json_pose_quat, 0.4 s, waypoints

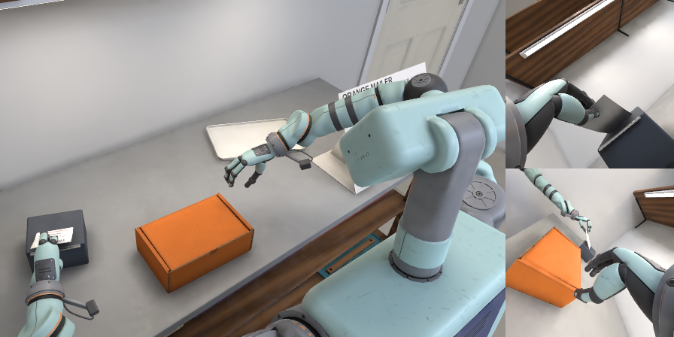R 535 -102 938, 10 36 -93, 24 90 37, 36, tips 13 15 104, 18 64 105, 3 64 105. L 591 332 929, 84 -28 -47, -45 15 -88, 0, tips 13 -36 103, 18 -43 105, 4 -43 105. Base. Camera -91 443 1669, 57 -53 -63, -61 -78 10
{"right": {"position": [0.535, -0.102, 0.938], "rotation": [0.025, 0.130, 0.973, 0.188], "gripper": 0.036, "thumb": [0.013, 0.015, 0.104], "index": [0.018, 0.064, 0.105], "middle": [0.003, 0.064, 0.105]}, "left": {"position": [0.591, 0.332, 0.929], "rotation": [0.300, -0.501, 0.697, -0.416], "gripper": 0.000, "thumb": [0.013, -0.036, 0.103], "index": [0.018, -0.043, 0.105], "middle": [0.004, -0.043, 0.105]}, "base": [0.000, 0.000, 0.000]}

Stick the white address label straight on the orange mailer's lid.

{"right": {"position": [0.536, -0.102, 0.937]}, "left": {"position": [0.568, 0.313, 0.977], "rotation": [0.310, -0.515, 0.684, -0.412], "thumb": [0.016, -0.058, 0.092], "index": [0.016, -0.025, 0.096], "middle": [0.004, -0.034, 0.100]}}
